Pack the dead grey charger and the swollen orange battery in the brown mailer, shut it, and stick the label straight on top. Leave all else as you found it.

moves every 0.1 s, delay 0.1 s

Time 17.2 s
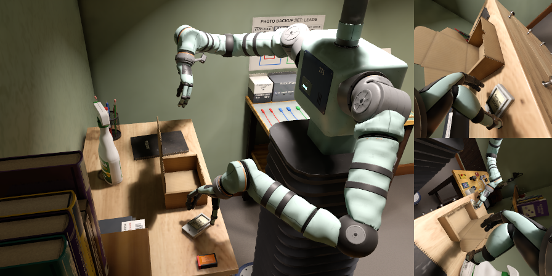C532 R477628512467594494526503404058t513504605i518574606m503574605e520608595 L496681430476594475572500431072t512503604i518418606m503418606e582643381

L497516495
L498514497500500500500
L499507498
L500501499
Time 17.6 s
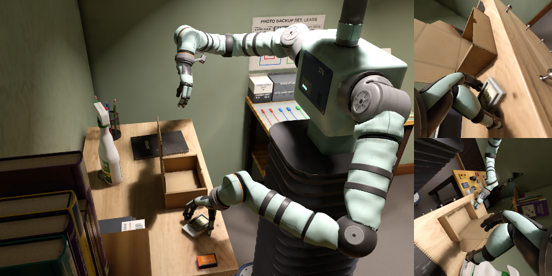C532 R477628512467594494526503404058t513504605i518574606m503574605e520608595 L495687429476594475572500431072t512503604i518418606m503418606e582644383

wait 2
Lt500494500i500504500m500505500
Lt500489500i500510500m500511500
Lt500488500i500511500m500512500
Lt500489500i500511500m500512500
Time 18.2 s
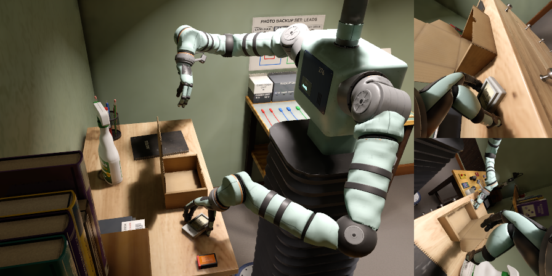C532 R477628512467594494526503404058t513504605i518574606m503574605e520608595 L495687429476594476572500431055t513494605i517425606m503427606e582644383

Lt500495500i500511500m500505500
Lt500501500i500510500
Lt500493500i500501500m500503499
Lt501483498i500504500m500506499
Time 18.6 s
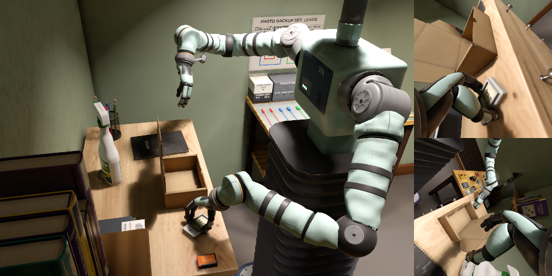C532 R477628512467594494526503404058t513504605i518574606m503574605e520608595 L495687429476594476572500431048t513492605i517432606m503431606e582644383

Lt501475496i500508499m500507498
Lt501478496i500509499m500508498
Lt501477495i500513498m500511497
hold
Lm501512498
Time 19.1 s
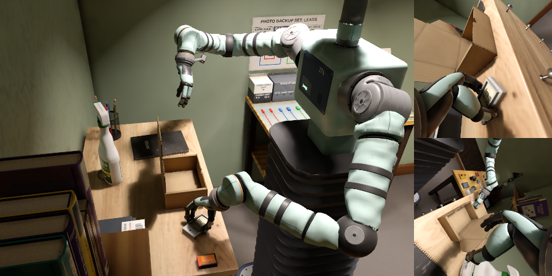C532 R477628512467594494526503404058t513504605i518574606m503574605e520608595 L495687429476594476572500431044t513488605i517431605m503431605e582644383

hold
hold
L502486500
L502470501
L501458503500501500500
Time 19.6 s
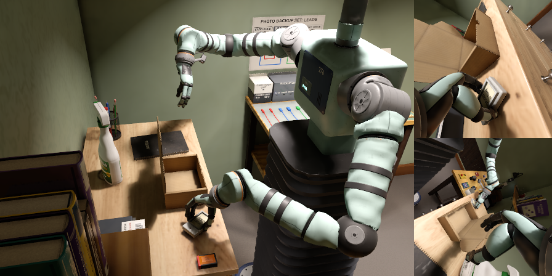C532 R477628512467594494526503404058t513504605i518574606m503574605e520608595 L495679429476594475572500430044t513488605i517431605m504431605e581642381

L500452508500503500500
L496459522500507500500
L491471536500512499500
L487484546501515499500e464498521
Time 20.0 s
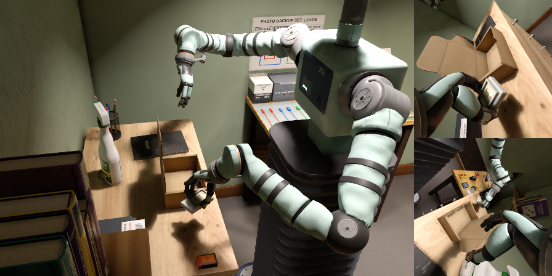C532 R477628512467594494526503404058t513504605i518574606m503574605e520608595 L493664438474594478564500423044t513488605i517431605m504431605e570636381

L486494549501517499500e466502527
L486497550500517499500e467500529
L486498550501517499500e467498531
L486498550501517499500e469496533
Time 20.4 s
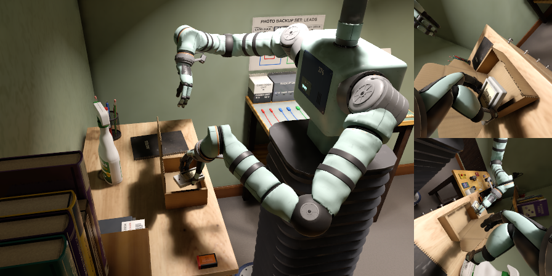C532 R477628512467594494526503404058t513504605i518574606m503574605e520608595 L485663460471595486542499409044t513488605i517431605m504431605e555636393

L487501548501517500500
L488512541501515500500
L490527531501511500500
L494536516501506500500
